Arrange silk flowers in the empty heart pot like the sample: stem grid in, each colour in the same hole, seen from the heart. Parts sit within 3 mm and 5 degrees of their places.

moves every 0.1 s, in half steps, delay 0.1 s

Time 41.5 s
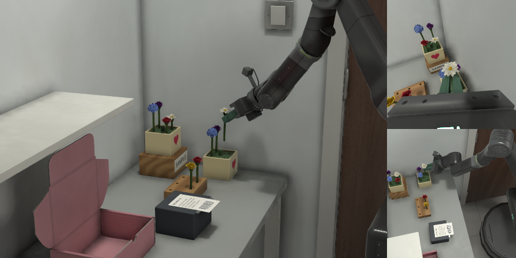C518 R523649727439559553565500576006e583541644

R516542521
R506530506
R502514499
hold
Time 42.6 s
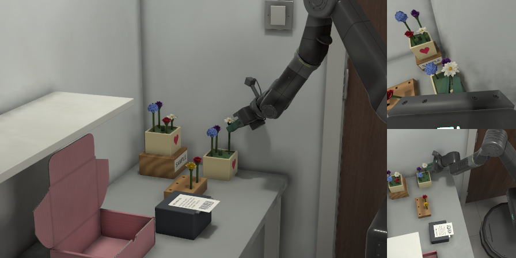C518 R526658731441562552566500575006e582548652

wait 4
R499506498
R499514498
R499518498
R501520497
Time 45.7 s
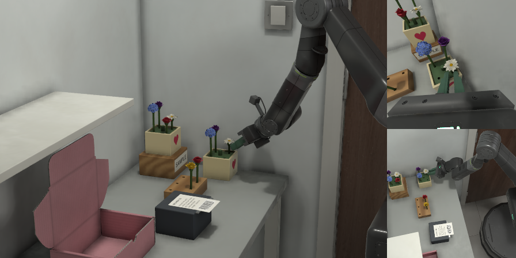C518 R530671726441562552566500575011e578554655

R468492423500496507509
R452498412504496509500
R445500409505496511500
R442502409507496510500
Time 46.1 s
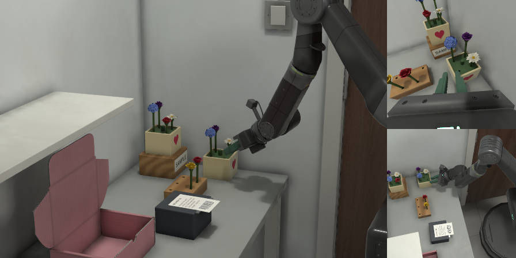C518 R522669710436557551564503577020e573550647

R444504412508496509500
R450504420507496507500
R459504431503496505500
R471502449502496503500
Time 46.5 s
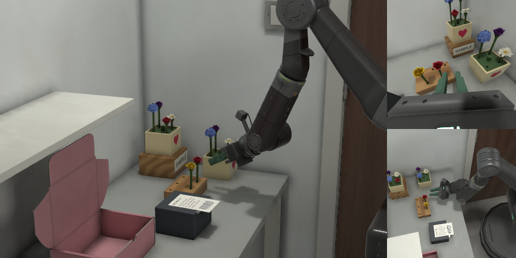C518 R509670690431551552562503579020e561552634

R481500467
R492500484500498500500
hold
hold
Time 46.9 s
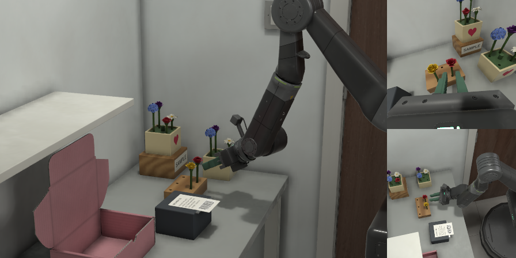C518 R507671686430550551561503580020e559552631

R500498500
hold
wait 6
R503500501
hold
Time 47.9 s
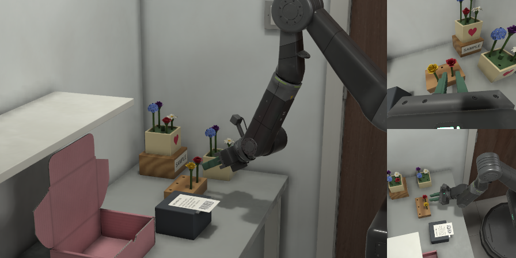C518 R507671686430550551560503580020e559553631

hold
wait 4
R493504504
R483510511
R476516518
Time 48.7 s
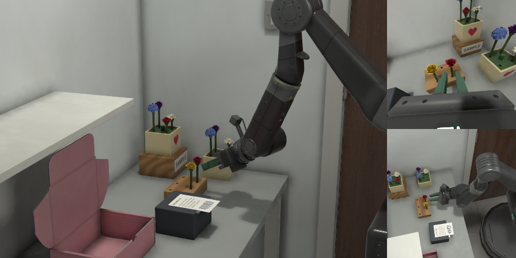C518 R506672687430550551560503580020e559553631

R474516519
R479514516
R487510509
R495504503
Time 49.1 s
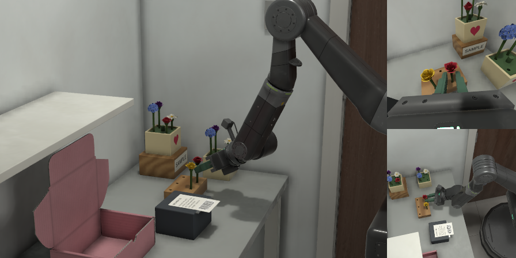C518 R500675691430550551560503580020e556558634

R498500501
hold
R502498499500500500481
hold
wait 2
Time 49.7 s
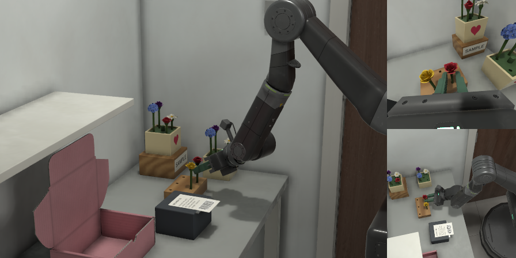C518 R500676691430550551560503580020e556558634

hold
hold
hold
hold
hold
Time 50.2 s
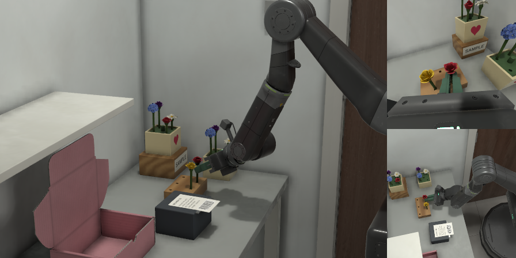C518 R500676691430550551560503580005e556558634

hold
R502480499
R503460501
R503444501
R504438502
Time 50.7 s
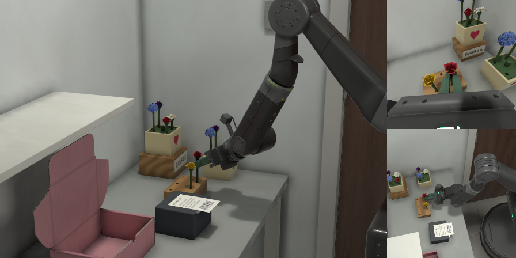C518 R500669691430550551560503580005e559553632

R513438516502500503500
R526442533505498504500
R542456556
R557470575502498499500
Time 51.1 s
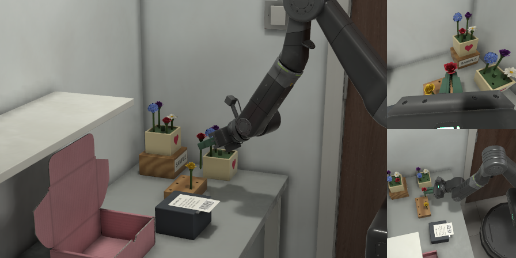C518 R505657698429548551560502580005e569545634

R563480585501500497500
R565486584502500496500
R556494573502502496500
R546504558
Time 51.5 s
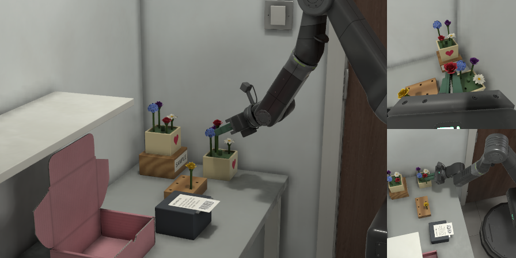C518 R518654716430550552559500580005e578545644

R528516535500502500500
R513520513
R503512501
hold
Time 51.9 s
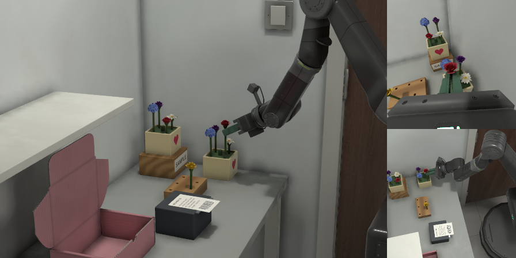C518 R522658721431550552560500580005e579548649

R501498497
hold
hold
hold
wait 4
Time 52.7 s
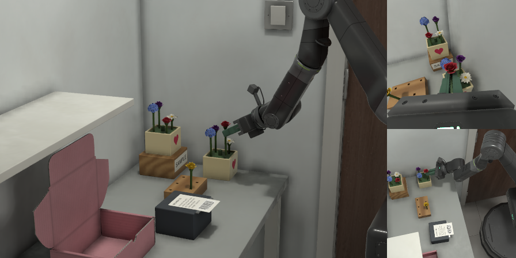C518 R522658721431550552560500580005e579548649

R501496497
hold
hold
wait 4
R499502498503500505500
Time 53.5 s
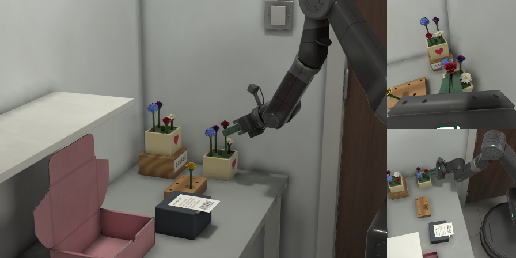C518 R522658721431550552560500580005e579548649

R499506498507502507500
R502512499506502506500
R503514498503500505500
R502512499
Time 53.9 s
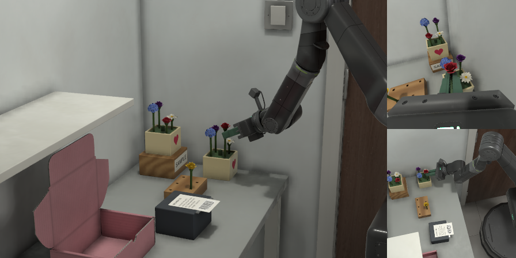C518 R522660721429545554561500579005e577550650

R501510497
R501506497
hold
hold
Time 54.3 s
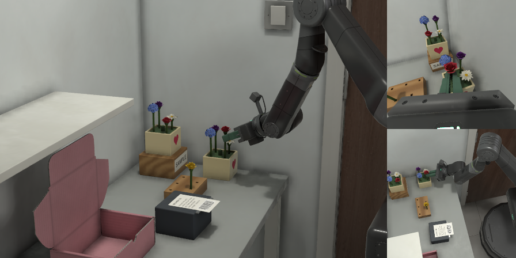C518 R522662721429544554561500580005e576553652

hold
hold
hold
R501500497
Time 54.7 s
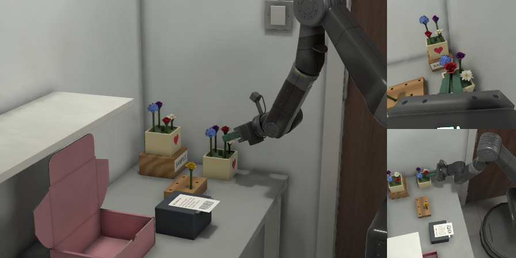C518 R522662721429544554561500580005e576553652

R501516497
R501532497
R502544499
R503548498
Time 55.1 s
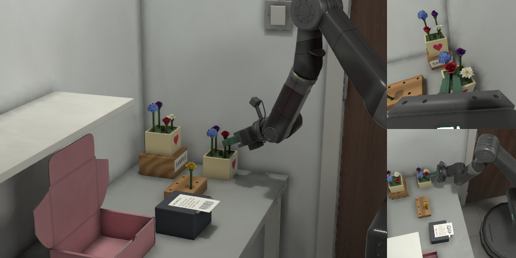C518 R522667721429544554561500580005e574555654

R502538496
R501524497
R501512497
hold
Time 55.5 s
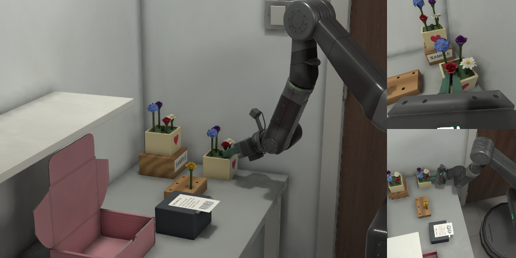C518 R522675721429544554561500580005e571563658

hold
R502498499500500500510
R502498499500500500505
hold
